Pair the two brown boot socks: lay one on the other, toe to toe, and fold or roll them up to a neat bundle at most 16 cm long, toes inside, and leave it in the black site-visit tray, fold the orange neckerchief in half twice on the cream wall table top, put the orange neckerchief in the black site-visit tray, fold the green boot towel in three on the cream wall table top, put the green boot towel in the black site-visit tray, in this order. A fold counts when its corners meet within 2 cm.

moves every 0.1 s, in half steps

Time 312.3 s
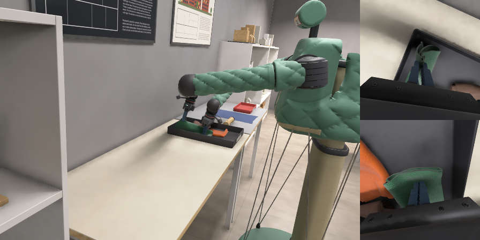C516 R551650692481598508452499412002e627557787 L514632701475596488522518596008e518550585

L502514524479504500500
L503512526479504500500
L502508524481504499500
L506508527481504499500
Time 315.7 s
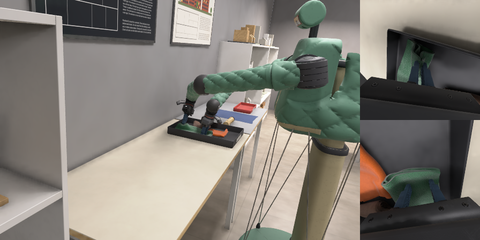C516 R551650690481598510453500412045e624558786 L517642719478586454534551579008e538554624

R503498496502500499500 L500470479518496504500
L503470480521496504500
L503472480520496503500
L503472480520494503500
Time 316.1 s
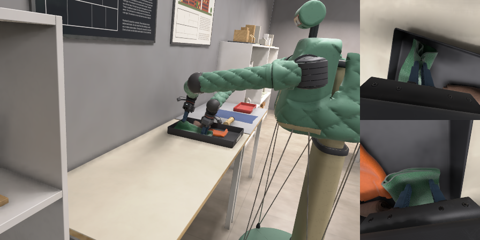C516 R551650690482598510452501412045e624558786 L517637715477591466531540586008e529551612

L503472480520494503500
L501472477518494504500
L500474475517494502500
R501498497500498500500 L500476475517494502497
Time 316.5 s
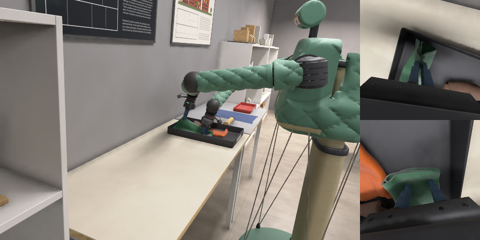C516 R551650690482598510452500412045e624558786 L516631711476594477526529592008e523549600

R501498497500496500500 L502478474515494503500
R500498496500496500500 L501478472514494504500
R502498495500492500500e492494498 L497480470514492504500
R501498493500488500500 L494484469511490503500
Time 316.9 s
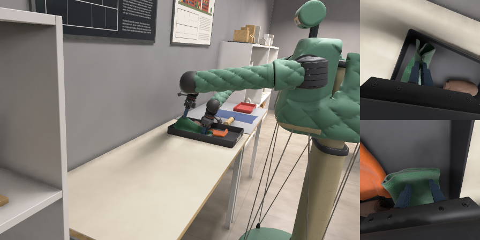C516 R551650690481598509456500410045e624557786 L516627705474596487521519596007e519548589

R498498492501486502500 L493490467507490501500
R498500492500484500500 L490492466505488502500
R500500491500482500500 L490496466505488502500
R500498491500482500500 L491496471503490501500
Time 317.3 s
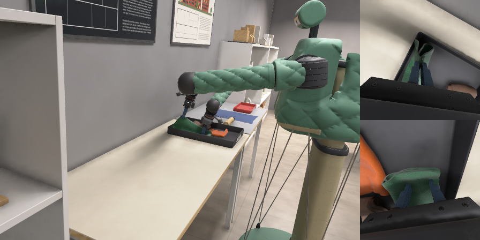C516 R550650688480598507467500406045e623556786 L513626699474596489513514598007e517548581

L496496481502494499500
R501498497500496500500 L500496491
L501498497501498502500
hold
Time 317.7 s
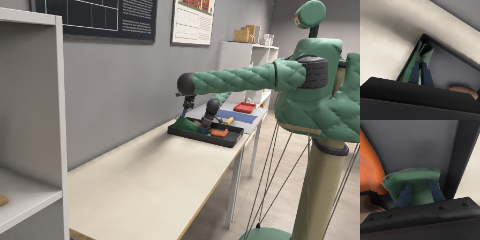C516 R550650688480598506472500404045e623556786 L513626697474596489510514599007e517548579

R501498497
hold
hold
L502498503497502499500
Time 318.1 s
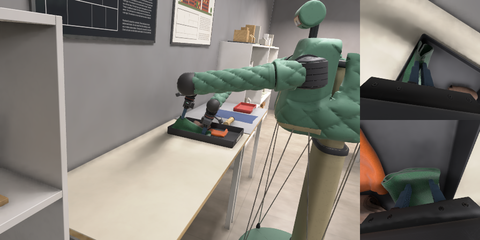C516 R550650688480598506472500404045e623556786 L513626697474596489510514599007e516548579

L506502515493504499500
L507504526489506501500
L509506529488508502500
L506506527488508502500
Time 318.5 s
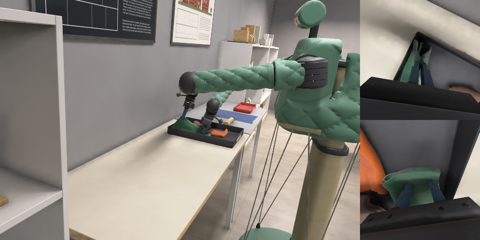C516 R550650688480598506472500404045e623556786 L514628703473595482515522596007e519548587

L507506526488508500500
L507506526487508498500
L506508524485506497500
L506510524483506498500
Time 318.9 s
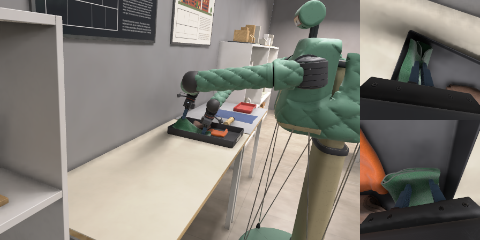C516 R550650688480598506472500404045e623556786 L515630708473593474520532593007e522548598

L506512524485508497500
L506514524484508495500
L505514522484508495500
L505514522485508494500
